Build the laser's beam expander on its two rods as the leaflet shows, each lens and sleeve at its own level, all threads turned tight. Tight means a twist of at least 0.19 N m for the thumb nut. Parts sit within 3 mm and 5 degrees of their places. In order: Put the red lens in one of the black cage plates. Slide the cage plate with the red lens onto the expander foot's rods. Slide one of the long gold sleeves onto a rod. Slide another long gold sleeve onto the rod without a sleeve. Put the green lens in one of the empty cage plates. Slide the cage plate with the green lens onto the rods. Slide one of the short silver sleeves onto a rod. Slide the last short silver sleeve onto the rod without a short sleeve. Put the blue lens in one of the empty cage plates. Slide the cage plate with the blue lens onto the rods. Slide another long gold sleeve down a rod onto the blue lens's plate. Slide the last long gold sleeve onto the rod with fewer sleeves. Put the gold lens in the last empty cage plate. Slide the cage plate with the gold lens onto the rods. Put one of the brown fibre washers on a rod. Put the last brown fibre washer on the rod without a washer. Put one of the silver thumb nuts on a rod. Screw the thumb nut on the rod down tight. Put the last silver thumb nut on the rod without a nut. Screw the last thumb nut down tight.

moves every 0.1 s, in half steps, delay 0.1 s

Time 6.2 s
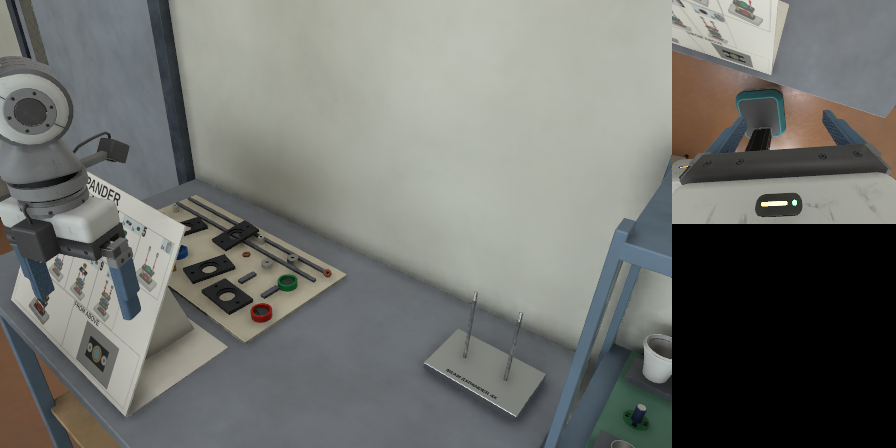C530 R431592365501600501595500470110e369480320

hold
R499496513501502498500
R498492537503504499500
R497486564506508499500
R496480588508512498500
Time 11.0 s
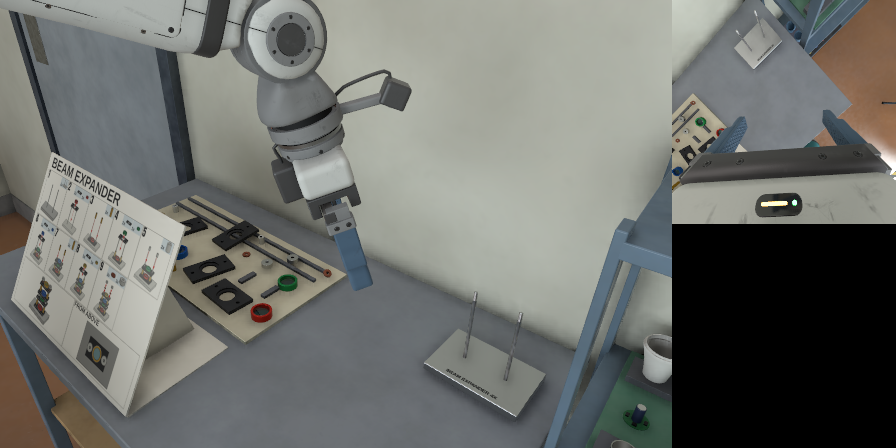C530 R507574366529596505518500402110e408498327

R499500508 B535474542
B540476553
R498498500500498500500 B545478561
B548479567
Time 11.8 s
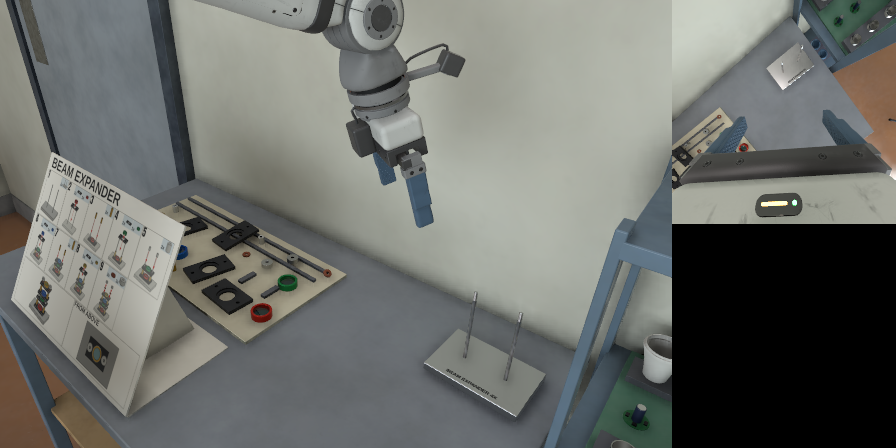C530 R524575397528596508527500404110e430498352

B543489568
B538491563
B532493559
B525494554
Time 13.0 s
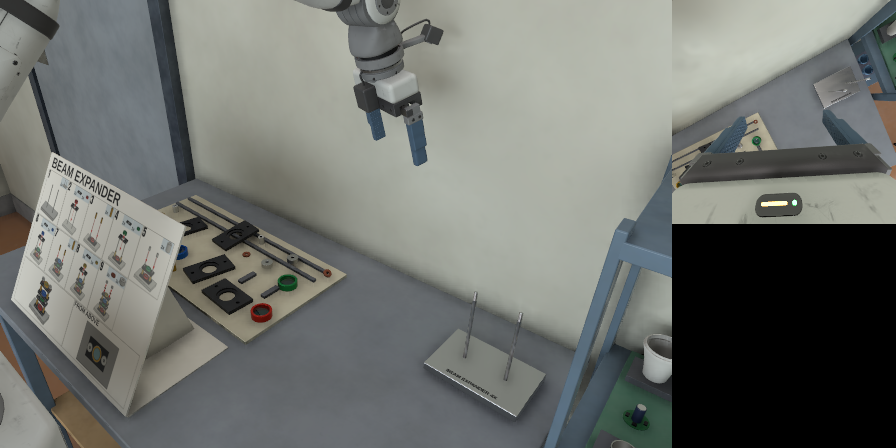C530 R526575442526596513545500411110e441498377

hold
hold
R484518497500508502460 B500500500
R464538494497518504460
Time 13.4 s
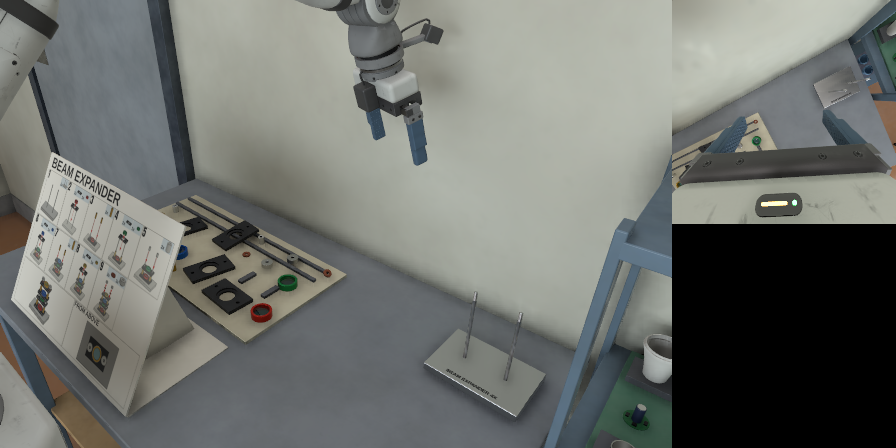C530 R526575442526596513545500410110e441498377

R444560493497526506460
R435574492497532508460
R429582489496536510460
R427582488498538512500
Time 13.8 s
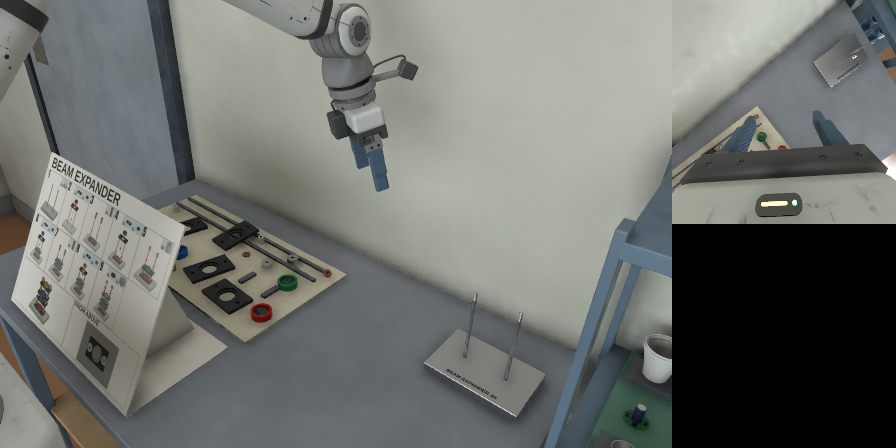C530 R516587441524597507528500404082e438497378

R427582488498538512500
R427582488498536510500
R429582491500536510500
R427582490502536511500
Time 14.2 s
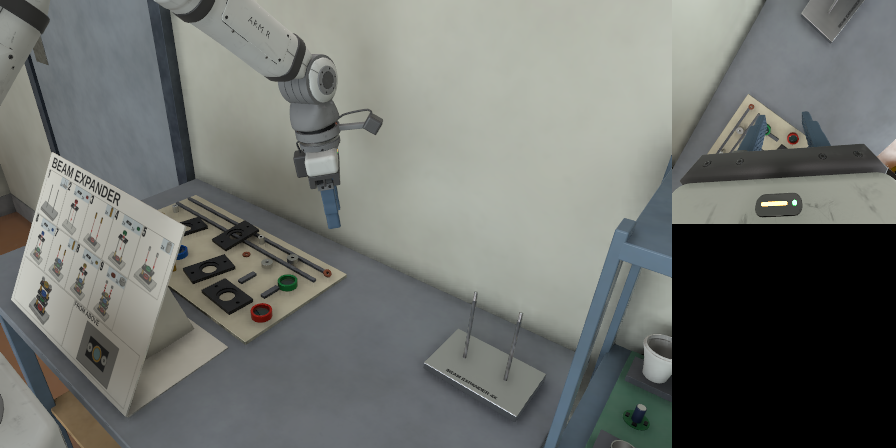C530 R499607438516599499498500400051e436498382

R429582489502536511500
R427582488502538511500
R427582490502538511500
R429580489503536509500
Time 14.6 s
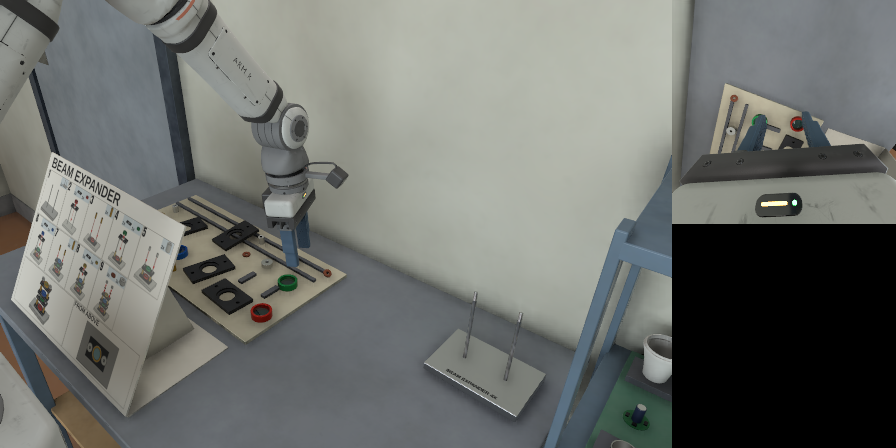C530 R483625436508600498470500405051e436500387

R429580489505536509500
R433578489505534509500
R451568492503524507500
R470552495501514504500
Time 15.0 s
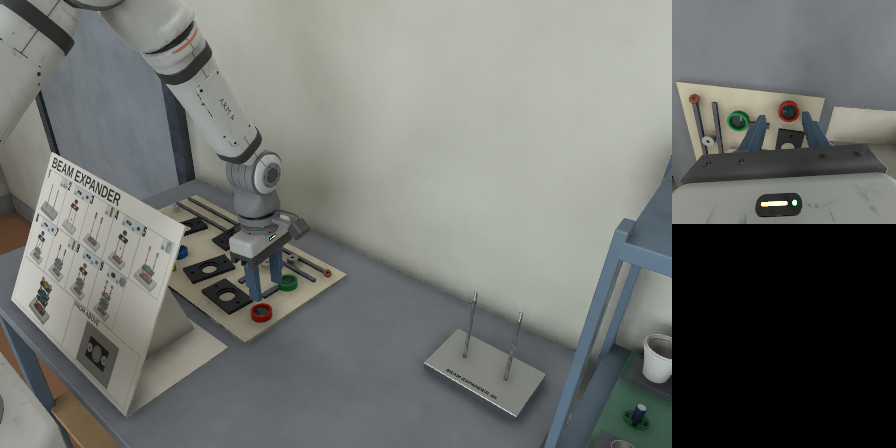C530 R470640434502600499449500414051e436505393

R488528498502508502500
hold
hold
R500498500
R500502500
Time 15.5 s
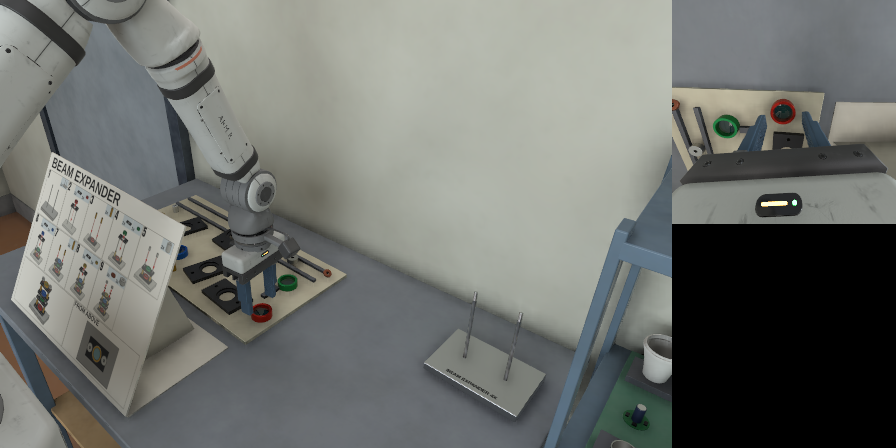C530 R466647434500600500443500418051e438509396

R502510500500498500500
R504520499
R502524498
R500522500502500498500
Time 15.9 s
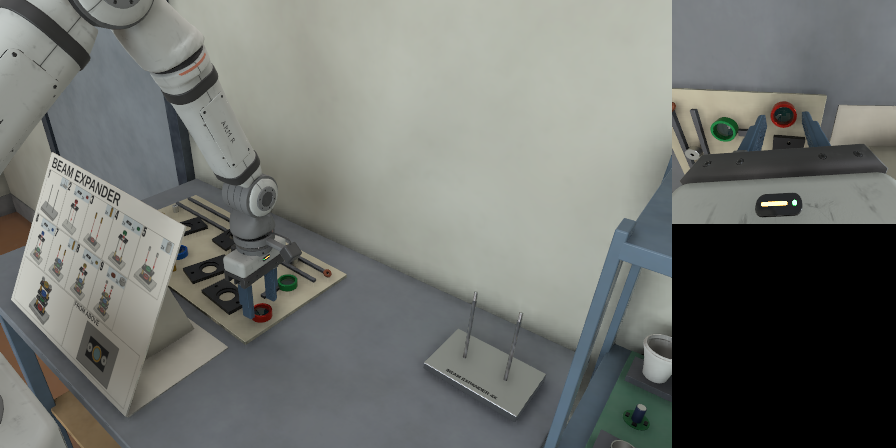C530 R467650434500600500444500417051e439510397

R500512500
R500504498500500500500
hold
R500498500500500500460
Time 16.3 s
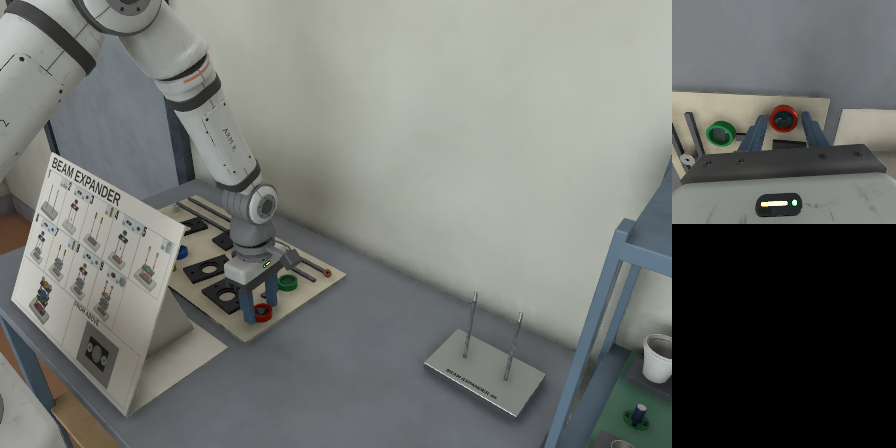C530 R467652434501600501444501417051e440512398

R500498500500500500460
R500500500500500500460
R500500500500500500460
hold
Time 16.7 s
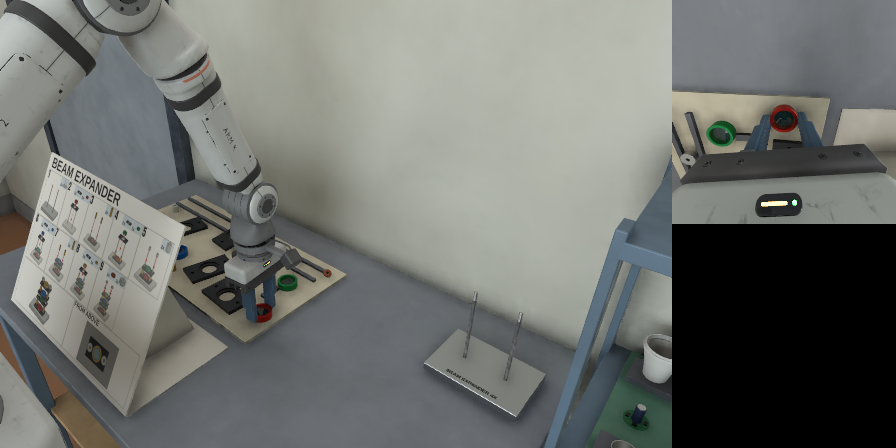C530 R467652434501600501444501417039e440512398

hold
R493484507500502500500
R483470520500506500500
R463472541500512500500
R445484562500518500500
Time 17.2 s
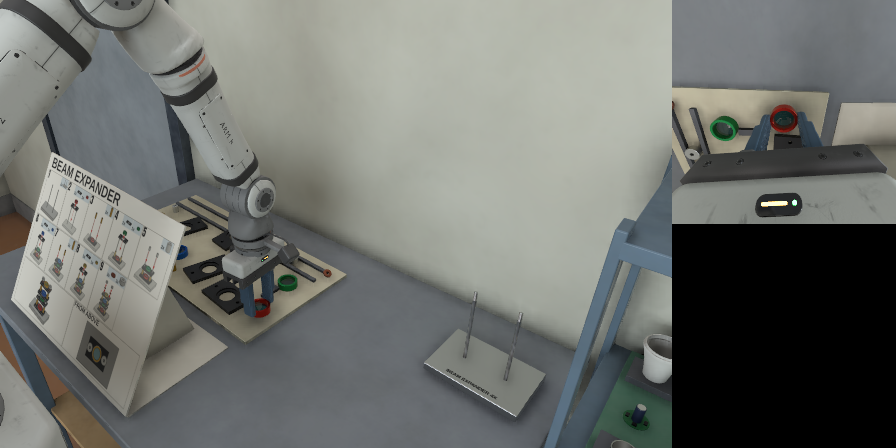C530 R465649435501600501442501418038e437510398

R435492575498522500500
R433492576500522500500
R433490574500522500500
R435490575500522500500
